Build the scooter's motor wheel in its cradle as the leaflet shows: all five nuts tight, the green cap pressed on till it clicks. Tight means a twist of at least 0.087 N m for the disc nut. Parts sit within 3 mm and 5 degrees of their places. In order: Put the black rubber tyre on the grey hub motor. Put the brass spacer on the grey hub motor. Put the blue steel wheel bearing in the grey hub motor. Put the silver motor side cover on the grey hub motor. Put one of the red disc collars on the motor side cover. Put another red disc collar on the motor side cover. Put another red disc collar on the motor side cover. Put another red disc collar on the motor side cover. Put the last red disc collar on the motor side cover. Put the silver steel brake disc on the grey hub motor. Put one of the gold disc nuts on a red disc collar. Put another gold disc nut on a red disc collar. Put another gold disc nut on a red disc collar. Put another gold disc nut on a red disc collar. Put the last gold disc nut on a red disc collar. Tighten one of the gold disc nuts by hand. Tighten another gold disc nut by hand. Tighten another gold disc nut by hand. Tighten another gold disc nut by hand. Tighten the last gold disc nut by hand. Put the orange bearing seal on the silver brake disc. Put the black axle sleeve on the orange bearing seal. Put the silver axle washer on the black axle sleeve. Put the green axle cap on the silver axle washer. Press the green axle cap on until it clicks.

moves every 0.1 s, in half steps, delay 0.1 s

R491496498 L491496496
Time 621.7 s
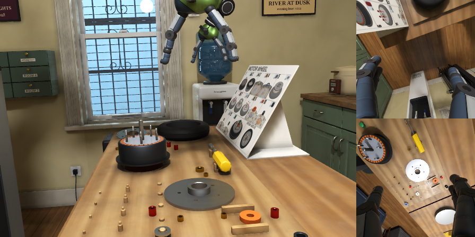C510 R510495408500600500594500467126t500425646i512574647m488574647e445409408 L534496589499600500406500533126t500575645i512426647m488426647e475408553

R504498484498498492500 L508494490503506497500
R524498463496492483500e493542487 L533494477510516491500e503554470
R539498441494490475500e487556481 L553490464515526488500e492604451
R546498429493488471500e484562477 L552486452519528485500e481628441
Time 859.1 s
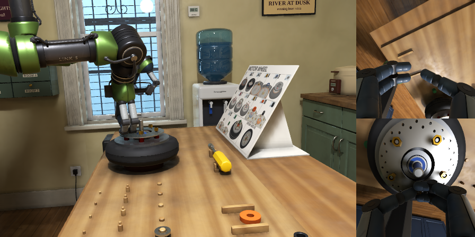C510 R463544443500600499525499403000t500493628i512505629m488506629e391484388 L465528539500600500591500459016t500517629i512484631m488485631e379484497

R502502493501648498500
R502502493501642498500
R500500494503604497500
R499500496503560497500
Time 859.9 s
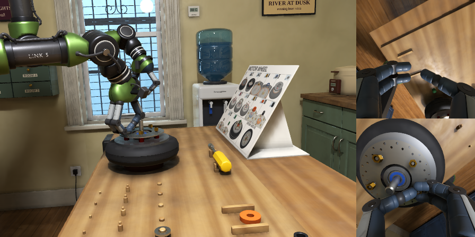C510 R464544443500600500441500419000t500493628i512505629m488506629e381484382 L465528539500600500591500459016t500517629i512484631m488485631e379484497

R497498495t500504497
R497494495500494500500t500500499i500502500m500501500
R494494493500458500500t500495501i500506502m500505501
R495494495500418500500t500494502i500507502m500506502
R493496498500382500500t500495501i500507501m500506501
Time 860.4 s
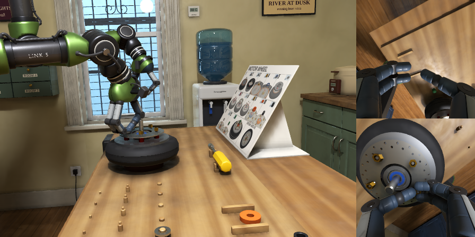C510 R464543442499600499450499413002t500489629i512508630m488508630e382484383 L465528539500600500591500459016t500517629i512484631m488485631e379484497

R496498499502362500500t500497501i500503501m500504501
R496498501502354500500t500498500m500501500
R496498501502350501500
R496498499502350501500
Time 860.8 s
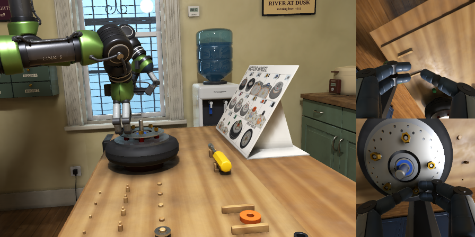C510 R463543442501600499523499403010t500486629i512513631m488513631e391484388 L465528539500600500591500459016t500517629i512484631m488485631e379484497

R496498499500354502500t500501500
R496498499501390504500t500501500
R498498499501434504500
R498498499
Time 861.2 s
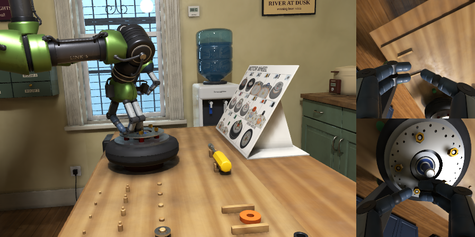C510 R463543442501600500583500444010t500486629i512513631m488513631e401483393 L465528539500600500591500459016t500517629i512484631m488485631e379484497

hold
hold
hold
Rt500505500i500495500m500495500
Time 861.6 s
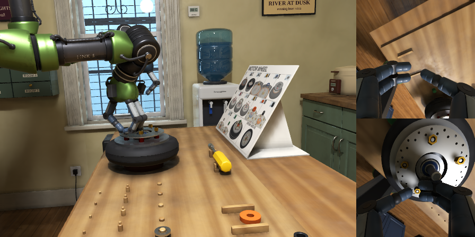C510 R463543442500600501586501450009t500486629i512513631m488513631e401483394 L465528539500600500591500459016t500517629i512484631m488485631e379484497

R500502498
Rt500505500i500495500m500495500
R499504496500500498500t500501500i500494500m500495500
Rt500502499i500499499m500499499
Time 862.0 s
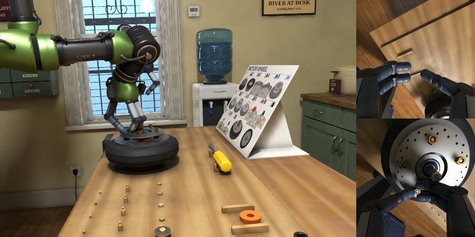C510 R463543442500600500586501450000t500490630i512507631m488508631e401483394 L465528539500600500591500459016t500517629i512484631m488485631e379484497

R500504498500508498500t500504497i500498498m500498498
R500504498500546500500t500507495i500497496m500496496
R500504500500592500500i500496497m500496497
R501502498500628500500t500507497m500496498
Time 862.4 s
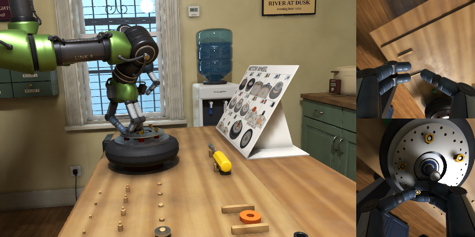C510 R463544442500600500575500434000t500492627i512506629m488506629e399483392 L465528539500600500591500459016t500517629i512484631m488485631e379484497

R501500498500644500500
R503500497502648500500
R503502497502650500500
R503502495502648500500
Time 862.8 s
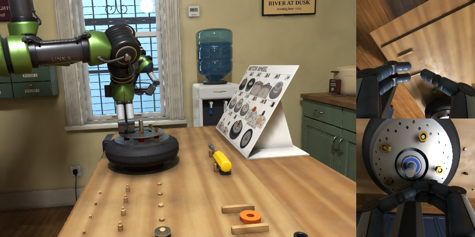C510 R463544443499600498504499400000t500492628i512505629m488504628e388484387 L465528539500600500591500459016t500517629i512484631m488485631e379484497

R502502493503642497500
R502500493503604497500
hold
R499500494503524497500
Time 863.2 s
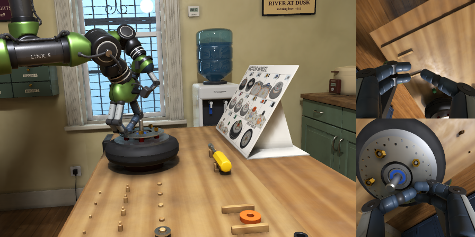C510 R464544443499600500444499417000t500493628i512505629m488504628e381484383 L465528539500600500591500459016t500517629i512484631m488485631e379484497

hold
hold
hold
R497498495t500504497i500498499m500499500
R497494495500492500500t500500499i500501500m500503501
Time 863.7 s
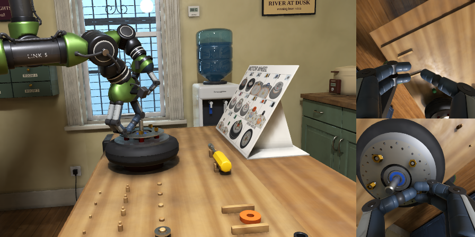C510 R464544443500600500441500419000t500493628i512505629m488504628e380484382 L465528539500600500591500459016t500517629i512484631m488485631e379484497

R496494493498458500500t500496501i500505501m500507502
R495496495498416500500t500494502i500507502m500508502
R495496495500382500500t500495501i500507501m500507502
R496498499502362500500i500504501
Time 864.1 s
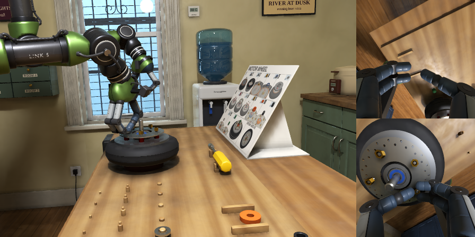C510 R464543442500600499464499407006t500488630i512510630m488511630e383484384 L465528539500600500591500459016t500517629i512484631m488485631e379484497

R496498501502354501500t500498500i500501500
R496498501502352501500
R496498501502352501500
R496498499500354502500t500501500
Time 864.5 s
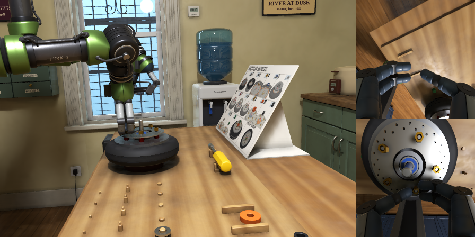C510 R463543442501600499543499410010t500485629i512513631m488513631e394484389 L465528539500600500591500459016t500517629i512484631m488485631e379484497

R496498499500388502500
R496496499500434502500
R498498499
R497498497499492502500
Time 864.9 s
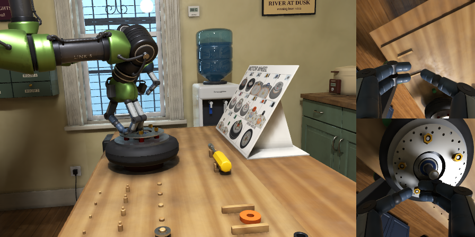C510 R463543442501600501585500448009t500486629i512513631m488513631e401483393 L465528539500600500591500459016t500517629i512484631m488485631e379484497

hold
hold
hold
R500500500t500505500i500495500m500495500
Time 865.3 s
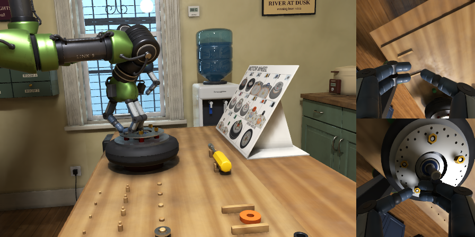C510 R463543442500600500586500450009t500486629i512513631m488513631e401483394 L465528539500600500591500459016t500517629i512484631m488485631e379484497

R500502500
Rt500505500i500495500m500494500
R500504498t500499500i500495500m500494500
R500504498t500502499i500499499m500499499
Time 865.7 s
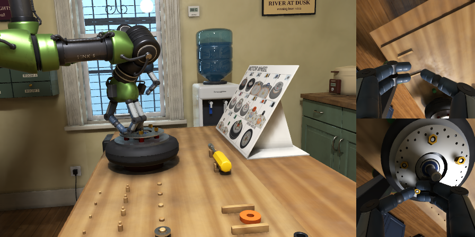C510 R463543442500600500586500450000t500490630i512508631m488507631e402483394 L465528539500600500591500459016t500517629i512484631m488485631e379484497

R500506498500508500500t500505497i500498498m500498498
R500504500500546500500t500508496i500496497m500497497
R502504500500592498500t500507496
R504502499500628498500t500507497i500496498m500496498
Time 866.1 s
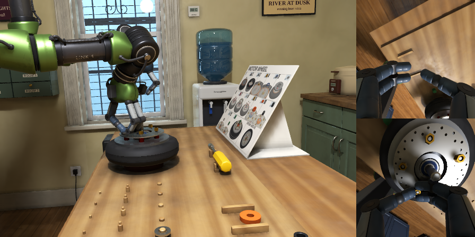C510 R463544442500600499575500434000t500492628i512506629m488506630e399483392 L465528539500600500591500459016t500517629i512484631m488485631e379484497

R503502497501644498500t500506497
R503502497502648500500
R503502495502650500500
R503502495502648500500
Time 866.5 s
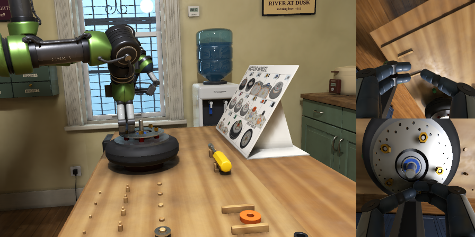C510 R464544443499600498504498400000t500493628i512505629m488506630e388484387 L465528539500600500591500459016t500517629i512484631m488485631e379484497

R503500495503640497500
R501500496503604497500
hold
hold
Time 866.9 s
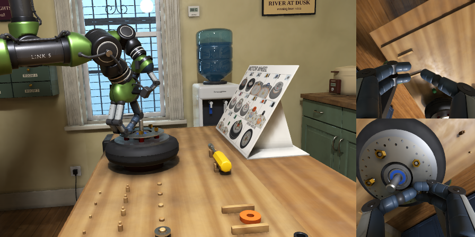C510 R464544443499600500444499417000t500493627i512505629m488506630e381484383 L465528539500600500591500459016t500517629i512484631m488485631e379484497

R497500497501508498500
hold
hold
hold
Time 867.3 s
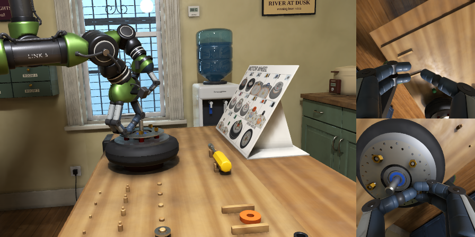C510 R464544443500600500441500419000t500493628i512505629m488506630e381484382 L465528539500600500591500459016t500517629i512484631m488485631e379484497

R497496495i500498499
R497494495500492500500t500501499i500502500m500500499
R495494495500458500500t500496501i500506501m500505500
R495494495498416500500t500494502i500508502m500507501
R495496497500382500500t500494501i500507502m500507501
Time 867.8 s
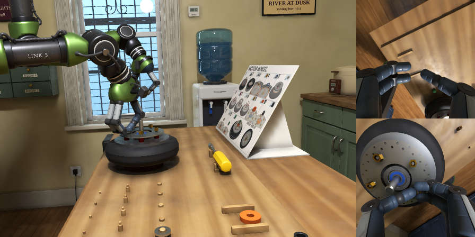C510 R464543442500600500450500413001t500490629i512508629m488508629e382484383 L465528539500600500591500459016t500517629i512484631m488485631e379484497

R496498499502362500500t500496501m500505501
R496498501502354501500i500501500m500501500
R496498501502352501500
R496498499500350502500
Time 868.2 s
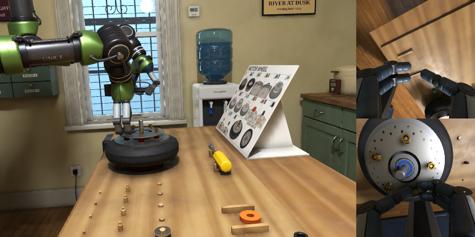C510 R463543442501600499523499403010t500485630i512513631m488513631e391484388 L465528538500600500591500459016t500517629i512484631m488485631e379484497

R496498499500354502500t500501500
R496498499501388504500
R496498499501434504500
hold
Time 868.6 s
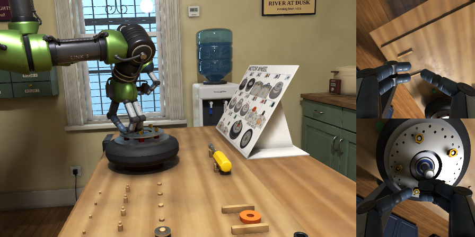C510 R463543442501600500583500444009t500486630i512513631m488513630e401483393 L465528539500600500591500459016t500517629i512484631m488485631e379484497

hold
hold
hold
Rt500505500i500495500m500495500
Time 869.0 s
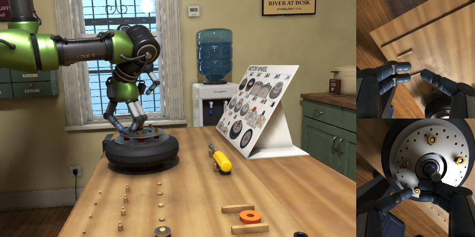C510 R463543442500600500586501450009t500487630i512512631m488513630e401483394 L465528539500600500591500459016t500517629i512484631m488485631e379484497

R500502498
Rt500505500i500495500m500495500
R497504497t500500499i500495500m500495500
Rt500502499i500499500m500499500
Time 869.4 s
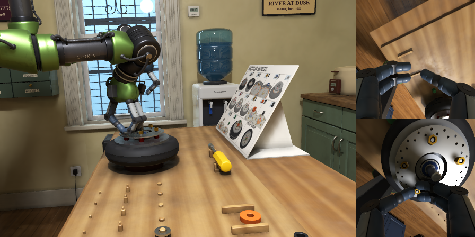C510 R463543442500600500586501450000t500490630i512507631m488508631e402483394 L465528539500600500591500459016t500517629i512484631m488485631e379484497

R499504496500508500500t500504497i500499498m500498498
R500504498500546498500t500507496i500497497m500497497
R502504500500592498500t500507496i500496497m500496497
R502502500500626498500
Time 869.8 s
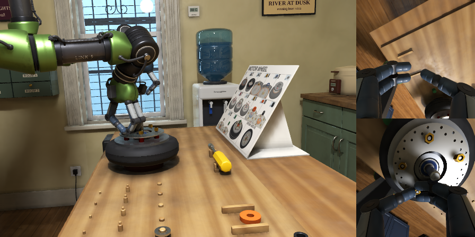C510 R463544442500600500575500434000t500492628i512506629m488506629e399483392 L465528539500600500591500459016t500517629i512484631m488485631e379484497

R504502499500644500500
R503500497502648500500
R503502497502650500500
R503500495502648500500
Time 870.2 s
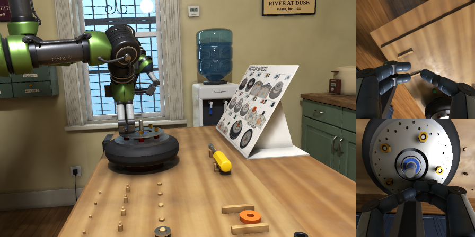C510 R463544443499600498504498400000t500492627i512505629m488506629e388484387 L465528539500600500591500459016t500517629i512484631m488485631e379484497

R503500495503642497500
R501500496503604497500
hold
R499500496503524497500
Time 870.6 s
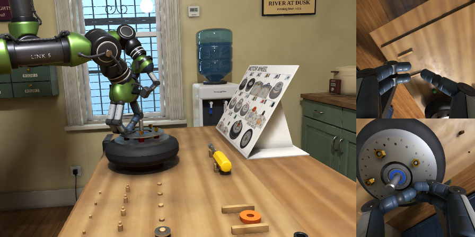C510 R464544443499600500444499417000t500493627i512505629m488506629e381484383 L465528539500600500591500459016t500517629i512484631m488485631e379484497

hold
hold
hold
R497496495i500498499m500498499
R497494495500494500500t500501499i500502500m500501500
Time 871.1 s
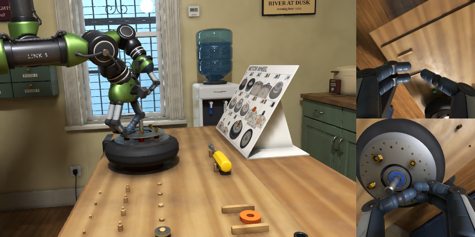C510 R464544443500600500441500419000t500493627i512505629m488505629e381484382 L465528539500600500591500459016t500517629i512484631m488485631e379484497

R496494493500458500500t500496501i500506501m500505501
R495494495500416500500t500494502i500507502m500507502
R495496495500382500500t500495502i500506502m500507502
R496498499502362500500t500496501
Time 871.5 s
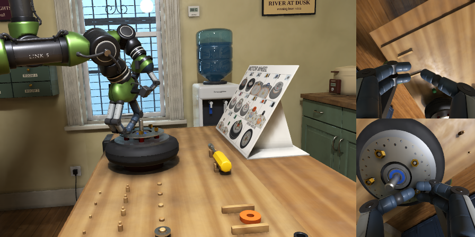C510 R464543442500600499464499407006t500488629i512511630m488510630e383484384 L465528539500600500591500459016t500517629i512484631m488485631e379484497

R496498501502354500500i500501500m500501500
R496498501502352501500
R496498501500350502500
R496498499500354502500
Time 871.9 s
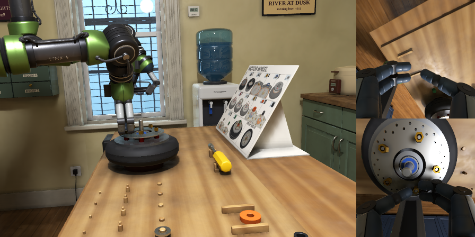C510 R463543442501600499543499409010t500485630i512512630m488513631e394484389 L465528539500600500591500459016t500517629i512484631m488485631e379484497

R496498499500388502500t500501500
R496498499500434502500
R498498499
hold
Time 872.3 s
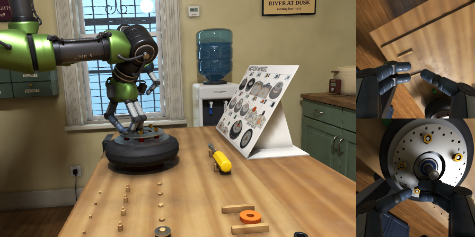C510 R463543442501600500586500448009t500486630i512512630m488513630e401483393 L465528539500600500591500459016t500517629i512484631m488485631e379484497

hold
hold
Rt500505500i500495500m500495500
R498502499
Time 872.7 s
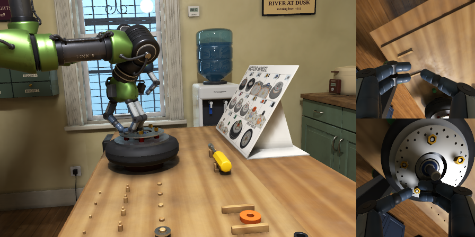C510 R463543442500600500586500450007t500487630i512511630m488512630e401483393 L465528539500600500591500459016t500517629i512484631m488485631e379484497

Rt500505500i500495500m500495500
R498504499t500499500i500495500m500495500
Rt500502498i500499499m500499499
R500506498500508500500t500504497i500498498m500498498
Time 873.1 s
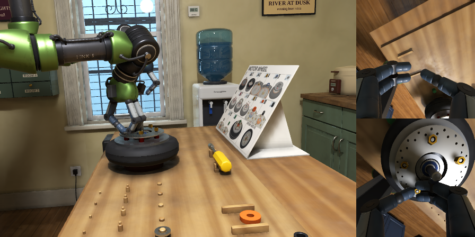C510 R463543442500600500586500450000t500490629i512507631m488506631e401483394 L465528539500600500591500459016t500517629i512484631m488485631e379484497

R500504498500546500500t500507496i500496497m500497497
R500504498500592500500t500507496
R501502498500626500500
R501500498500644500500m500497499
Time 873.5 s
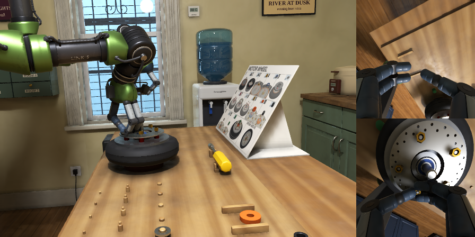C510 R463544442500600499561499421000t500492627i512505629m488506629e396484391 L465528539500600500591500459016t500517629i512484631m488485631e379484497

R503500497502648500500
R503500495502650500500
R503500495501648498500
R501500496503640497500
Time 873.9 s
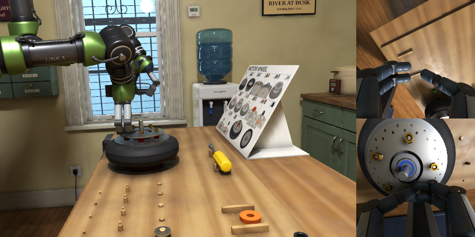C510 R464544443499600498483498401000t500492627i512505629m488505629e385484385 L465528539500600500591500459016t500517629i512484631m488485631e379484497

R501500496503604497500
hold
R499500496503524497500
hold
